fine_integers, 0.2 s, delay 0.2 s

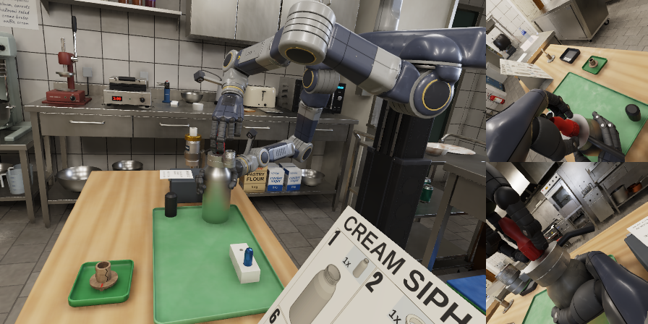R 482 21 957, 28 94 -18, 96 -28 2, 61, tips 16 11 124, 21 92 126, 5 83 124, -13 89 121, -27 96 106. L 477 -1 1055, 0 0 -100, -40 -92 0, 31, tips 15 -24 124, 24 -70 125, 6 -70 125, -10 -40 66, -21 -39 60. Base. Camera 664 758 1266, -30 -90 -30, -95 29 9
48177,2107,95712,-15582,-11911,-13186,6099,1565,1129,12399,2094,9159,12571,484,8298,12431,-1288,8853,12136,-2750,9638,10646,47745,-116,105543,-30755,6408,-60,3122,1514,-2355,12423,2351,-6961,12512,590,-6992,12538,-982,-4013,6617,-2134,-3884,5968,0,0,0

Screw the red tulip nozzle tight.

48167,2110,95457,-15584,-11729,-13079,4613,1319,3579,12115,2031,8450,12665,481,8120,12380,-1297,8836,12136,-2497,8664,10971,47699,-134,105591,-31239,3159,7,2138,1519,-2693,12428,2352,-6363,12514,588,-6316,12542,-988,-4008,6581,-2066,-3888,5901,-2,1,-4
